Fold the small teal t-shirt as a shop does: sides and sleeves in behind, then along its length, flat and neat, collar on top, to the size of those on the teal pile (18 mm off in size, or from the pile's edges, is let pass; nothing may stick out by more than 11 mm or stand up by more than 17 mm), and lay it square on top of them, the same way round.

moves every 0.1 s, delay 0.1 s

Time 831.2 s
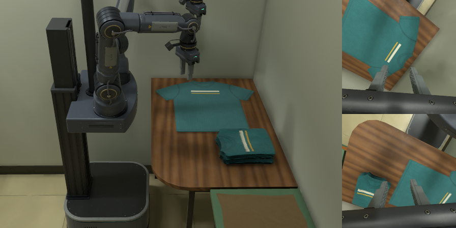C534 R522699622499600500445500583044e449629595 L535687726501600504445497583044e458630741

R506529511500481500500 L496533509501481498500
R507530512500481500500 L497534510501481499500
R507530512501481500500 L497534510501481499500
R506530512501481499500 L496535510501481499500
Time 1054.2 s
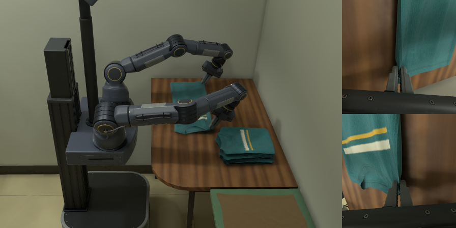C534 R558779642455589499589545502004e522724596 L555779750455589502411455498004e513706716

R499499499
hold
hold
hold
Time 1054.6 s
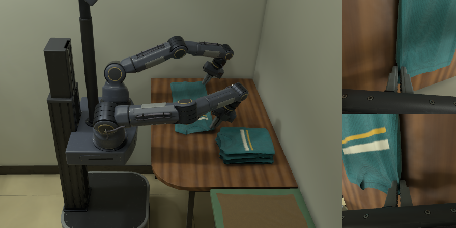C534 R558780642455589498589545502004e522724596 L555780750455589502411455498004e513707716

L499499499
hold
R499499499500500500518 L499499499500500500518
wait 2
R499500500501500500500
hold
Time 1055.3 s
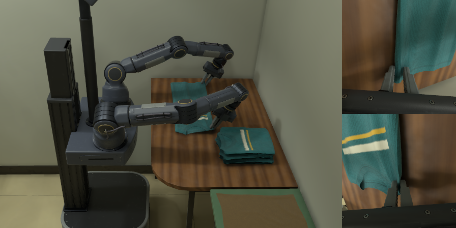C534 R558780642455589498589545502011e522724596 L556780750454589502411454498022e513707716

hold
hold
R499498499 L500498500
R500496499500500499500 L501497500500500499500
R502494500500500498500 L502495500500500497500
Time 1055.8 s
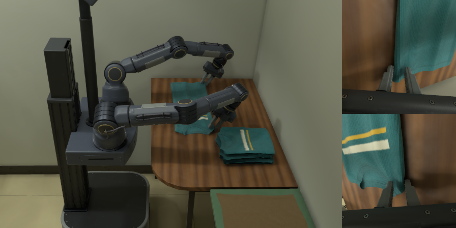C534 R558780642455589499589545503022e522724596 L556780750455589502411455498022e513708716

R504492500500500496500 L503492499500500496500
R506490500500500495500 L505489499501500495500
R507489500500500495500 L507488499501500495500
R505486500500501496500 L505486499500501496500
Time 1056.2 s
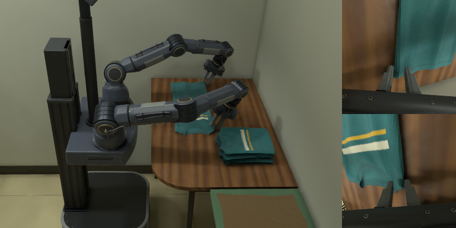C534 R561776643460591499591540503022e521722596 L558777750460592503408460498022e512705716

R502484500500503497500 L502484499499503497500
R499482500499505499500 L498482497499506498500
R498481500498508500506 L497481494499509498506
R497481501497513500500 L496480491499513498500
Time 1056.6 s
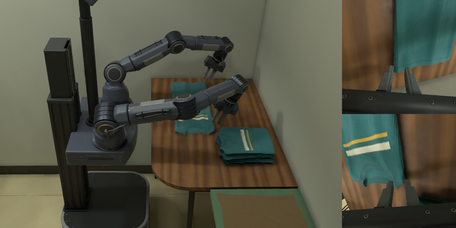C534 R562770643462593500593538497022e521718596 L559770749464593504407464504022e510700715

R496481502496517499512 L495480489498516497512e490478486
R496484502496519499500 L494484487497519496500e488476484
R496491502495519499506 L493490485497520496507e486476486
R496496503495519499500 L492495483497520496500
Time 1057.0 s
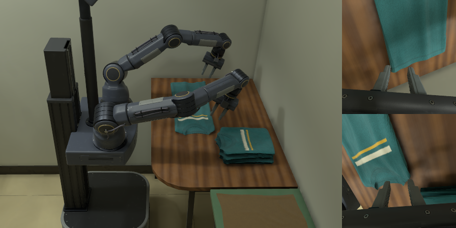C534 R561763644463593504589536473040e519714595 L557763745470595508409468527040e505690710

R495497504495519499506 L492497481498520497506
R494497504496519499500 L491496479498520496500
R494497505496519499506 L490496477497520496506
R493496505495519499500 L489496475497519496500
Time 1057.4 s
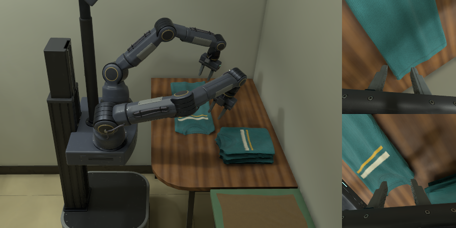C534 R559762646466594507579533448052e519712593 L553762737478597513419475553052e497680705

R493496507495520499500 L489497473497520497500
R493496506496520499500 L489496472497520497500
R493497506496519499500 L489496473497520496500
R493498506495519499500 L488497474497519496500
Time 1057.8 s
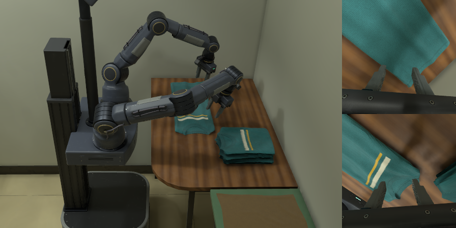C534 R557761649469595510561527425052e517709590 L549761726486598513437481575052e488671703

R493497506495519499500 L488498473497519496500
R493498506496519499500 L489498473497519496500
R493498506496519499500 L489498473497520496500
R494499506495519500500 L488499474498520497500
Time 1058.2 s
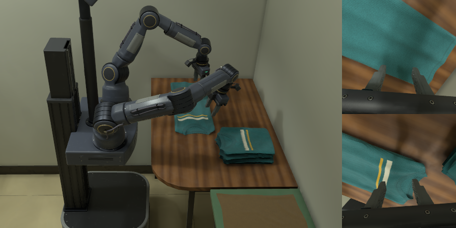C534 R554760651473596511538521410052e516706588 L544760715496599511460488591052e479665704

R494500506495519500500 L489499473497519497500
R493500506496519499500 L489500473497520496500
R493500506496519499500 L488500473497520496500
R493501506495520499500 L488501473497520496500
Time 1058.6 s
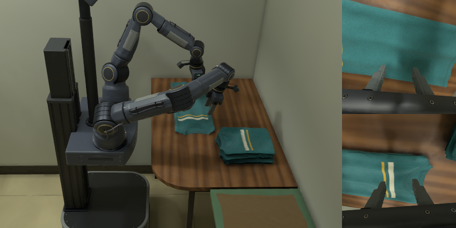C534 R552760654477596512512515402052e514702588 L539761704504600508487493599052e471661705

R493501506495520499500 L489501473497519497500
R493501506495519499500 L489502473497520496500
R493502506495519499500 L489502473497520496500
R493502507496519499500 L489502474497519496500
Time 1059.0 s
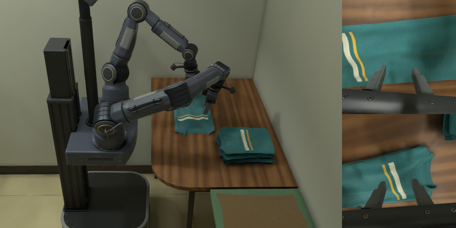C534 R550761657480597511484507402052e513699589 L534761693510599501516497599052e466659708

R494502506496519499500 L489502474497519496500
R494502505496517499500 L489502476497517497500
R494502505496514499500 L490502479498514498500
R495502505497510500500 L491502481499511498500
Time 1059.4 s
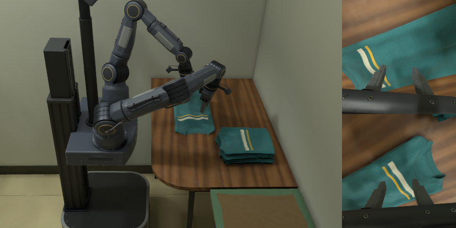C534 R548763659484598509459502409052e511696590 L530762683514599494541500591052e463658710

R496502504499506500500 L493502482499507499500
R496502502500503500500 L494502485
R496501502 L494501487499501500500
R497500502 L495500489
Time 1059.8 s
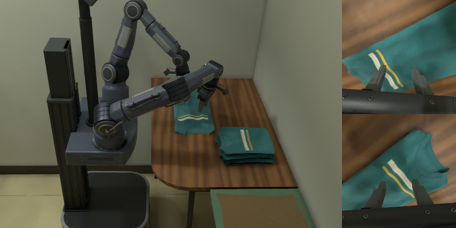C534 R546764661485598509452500412052e511695592 L527764676515599492548500588052e462658709

R497500502 L496500492
R498500501 L497501494
R498500501 L498500496
hold
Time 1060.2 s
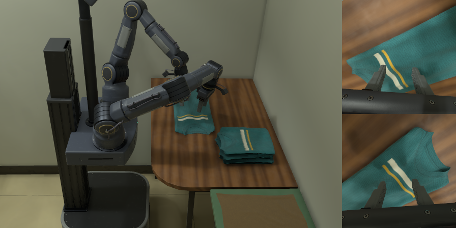C534 R546764662485598509452500412052e511695592 L525764673515598491549500587052e462658708

L499499499
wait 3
R500498500 L499498500e500497496
R499493500e501495500 L499493500e500492496
R499486500e501488500 L499486500e501486498
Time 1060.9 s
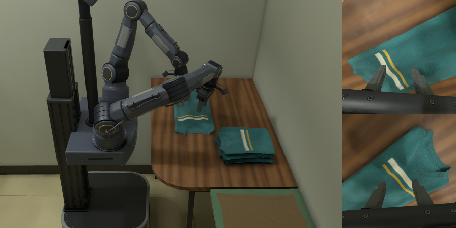C534 R545764662485598509452500412052e511695592 L525764673515598491548500588052e462657707

R499479499e501482500 L499480500e501481500
R499475500e500478501 L499475500e499478501
R499471500e499476501 L499471500e497477502
R499474500e500478501 L499473500e498478501
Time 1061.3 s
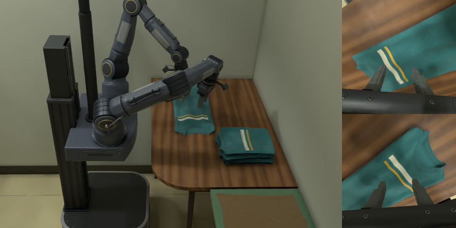C534 R545756662485598509452500412052e511688592 L525756673515598491548500587052e462650707

R499478499e501480501 L499479500e501479499
R500480499e501480501 L499480500e502479499
R499479500e501480501 L499479499e502479499
R499478500e501480501 L499478499e501479500
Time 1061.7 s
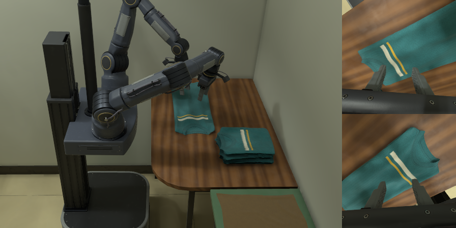C534 R545746662485598509452500412052e511678592 L525746673515598491548500587052e461641707

R499478500e501480501 L499478500e501479500
R499478499e500479501 L499478500e501479500
R499479500e501480501 L499479500e502479499
R499477500e501479501 L499478500e501479499
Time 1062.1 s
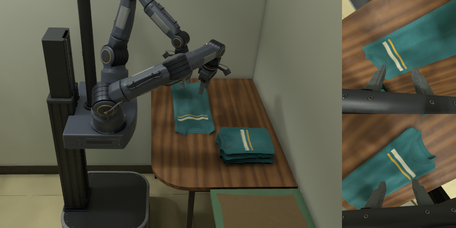C534 R545737662485598509452500412052e511669592 L525737673515598491548500587052e461632707

R499478500e501480501 L499479500e502479499
R499481500e501481501 L499481500e502480499
R499485500e502483500 L499485500e505481498
R499491499e502489500 L499491500e504487498
